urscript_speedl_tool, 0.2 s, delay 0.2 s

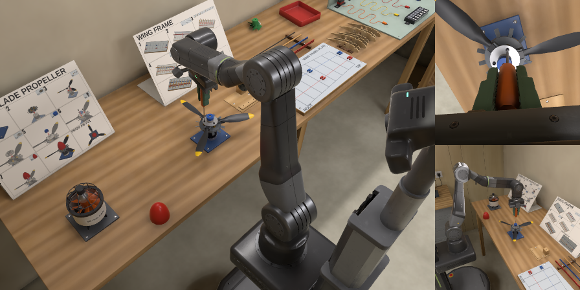R -47 869 986, 0 100 0, -53 0 85, 20. Base. Camera 1068, 0 75 67, 100 0 0

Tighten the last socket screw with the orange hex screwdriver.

speedl(in_tool([-0.003, 0.003, -0.047, 0.00, 0.01, -1.79]), a=5)
rq_move(255)
set_base([0.000, 0.000, 0.00])
